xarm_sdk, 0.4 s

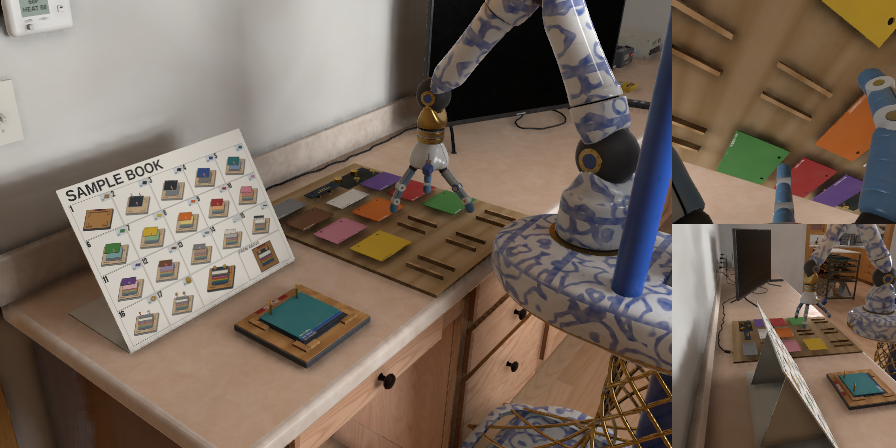R 439 4 832, 0 0 -100, 100 2 0, 142, tips 0 -112 126, 70 40 147, -69 40 147. Base. Camera -312 1235 1492, 57 -69 -45, -77 -64 1
arm.set_servo_cartesian([439.3, 4.5, 832.2, 180.0, -0.2, 91.0])
arm.set_gripper_position(850)
arm.move_thumb(0.0, -111.5, 126.3)
arm.move_index(69.6, 39.9, 146.9)
arm.move_middle(-69.2, 39.8, 147.3)
base.move(0.0, 0.0, 0.0)

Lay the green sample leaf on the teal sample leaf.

arm.set_servo_cartesian([447.0, -92.2, 829.0, 180.0, 0.1, 90.8])
arm.move_thumb(0.0, -111.6, 126.6)
arm.move_index(69.6, 40.0, 146.8)
arm.move_middle(-69.2, 39.9, 147.2)
